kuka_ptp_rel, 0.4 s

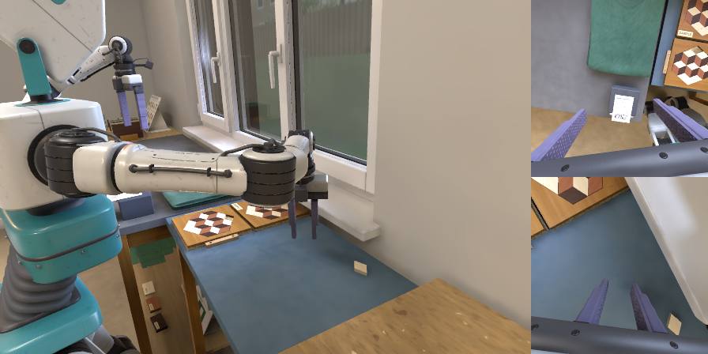R joints 81 54 -87 89 -95 79 -1, 529 -308 54, 10 7 -99, 59 -81 0, 43. L joints 126 63 -96 100 -69 113 -140, 399 347 316, 0 0 -100, 0 -100 0, 128. Torso joints 337. Base. Camera -97 -848 505, 64 69 -33, 72 -69 -6

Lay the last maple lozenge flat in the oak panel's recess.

R: PTP_REL {A1 -1.84, A2 6.41, A3 2.22, A4 -9.19, A5 3.05, A6 -2.11, A7 -14.54}
